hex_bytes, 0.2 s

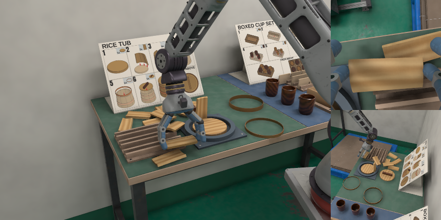R 29 507 821, 10 93 -36, -96 0 -26, 106, tips 18 -61 147, 18 61 146, -18 56 147, -18 -56 147. Camera 562, -2 44 90, 100 5 0

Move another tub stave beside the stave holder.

8068007ED80080080029F800800800800800800800800800800800800
